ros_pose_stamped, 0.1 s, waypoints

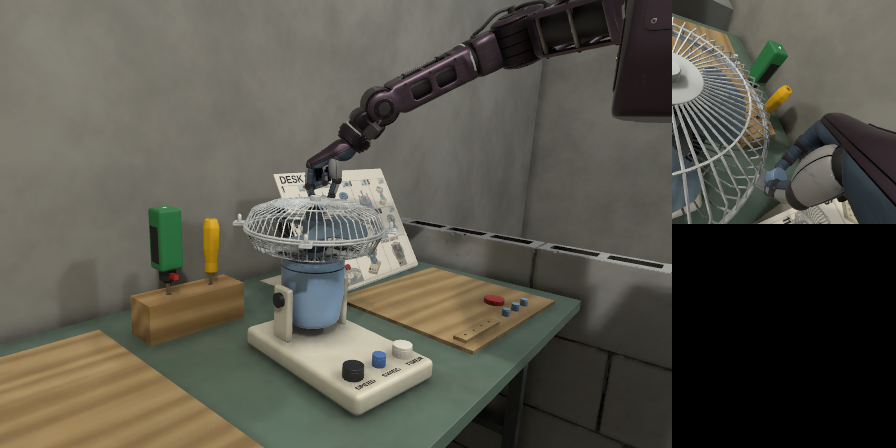R 604 -105 238, 0 0 -100, 82 57 0, 3, tips 13 29 105, 13 51 105, 6 38 52, -9 36 47, -18 35 43. Base. Camera 28 517 363, 64 -74 -20, -75 -66 4
pose: {position: {x: 0.6041, y: -0.1052, z: 0.2377}, orientation: {x: -0.466, y: -0.885, z: 0.000, w: 0.001}}
gripper: {position: 0.0028}
thumb: {thumb_x: 0.0130, thumb_y: 0.0291, thumb_z: 0.1048}
index: {index_x: 0.0129, index_y: 0.0515, index_z: 0.1050}
middle: {middle_x: 0.0055, middle_y: 0.0375, middle_z: 0.0523}
ring: {ring_x: -0.0086, ring_y: 0.0358, ring_z: 0.0471}
little: {little_x: -0.0182, little_y: 0.0350, little_z: 0.0427}
base: {forward: 0.0000, left: 0.0000, turn_left: 0.000}

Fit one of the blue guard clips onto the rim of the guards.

pose: {position: {x: 0.6046, y: -0.1043, z: 0.2343}, orientation: {x: -0.466, y: -0.885, z: 0.000, w: 0.001}}
gripper: {position: 0.0000}
thumb: {thumb_x: 0.0138, thumb_y: 0.0415, thumb_z: 0.1002}
index: {index_x: 0.0150, index_y: 0.0390, index_z: 0.1010}
middle: {middle_x: 0.0055, middle_y: 0.0376, middle_z: 0.0523}
ring: {ring_x: -0.0079, ring_y: 0.0344, ring_z: 0.0477}
little: {little_x: -0.0176, little_y: 0.0343, little_z: 0.0433}
base: {forward: 0.0001, left: 0.0001, turn_left: 0.000}
